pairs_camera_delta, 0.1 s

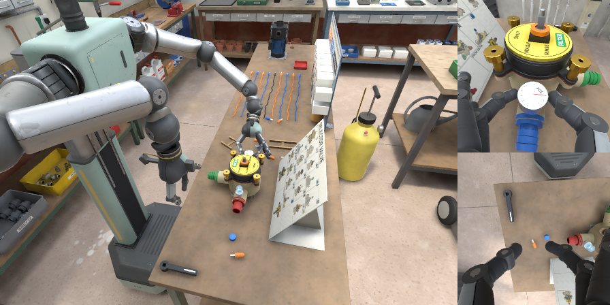R -138 117 744, 6 75 65, 21 -65 73, 32, tips 0 -26 145, 23 98 133, 0 24 147, -23 103 129. L 87 5 1126, -14 94 -32, -98 -9 17, 40, tips 0 29 145, 23 -89 140, 0 -29 146, -23 -87 141. Base. Camera 857, -5 -76 -65

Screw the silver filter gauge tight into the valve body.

R: position x=+0 y=-1 z=+1 grip=+1 thumb thumb_x=+0 thumb_y=+0 thumb_z=+0 index index_x=+0 index_y=+5 index_z=-5 middle middle_x=+0 middle_y=+0 middle_z=+0 ring ring_x=+0 ring_y=-1 ring_z=+0 | L: position x=-2 y=-1 z=-1 rotation rx=-1.6 ry=-16.1 rz=-14.0 grip=+3 thumb thumb_x=+0 thumb_y=+1 thumb_z=+0 index index_x=+0 index_y=-2 index_z=-1 middle middle_x=+0 middle_y=-2 middle_z=+0 ring ring_x=+0 ring_y=-1 ring_z=+0 | base forward=+0 left=+0 turn_left=+0.0
